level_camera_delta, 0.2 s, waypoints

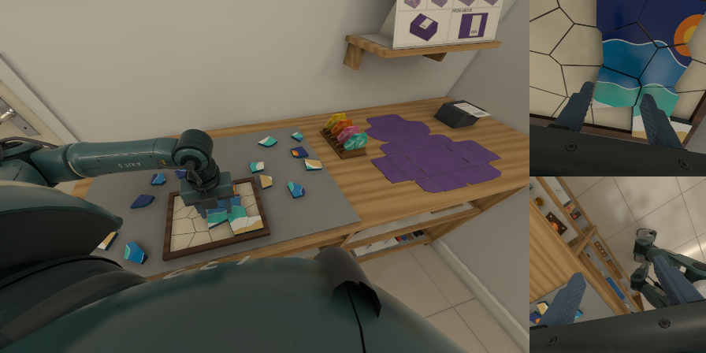R 418 148 74, 0 100 -1, -6 -1 -100, 80. L -130 428 261, 0 100 0, 97 0 24, 56. Base. Head 19 48. Camera 485, 0 74 67, 100 0 0

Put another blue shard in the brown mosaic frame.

R499501500 L487477504500501500500 B500500500 E500500
